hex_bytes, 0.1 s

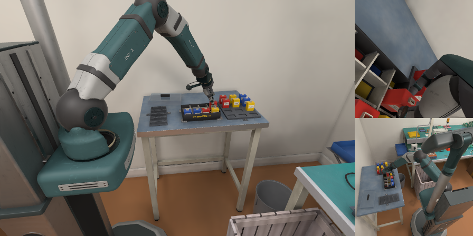R 180 419 915, 38 92 -11, 17 4 98, 12, tips 15 27 124, 15 65 125, 6 44 65. Base. Camera 497, -2 49 87, 100 3 0

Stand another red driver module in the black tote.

820804837800800800FFF800800800800800800800800800800800800
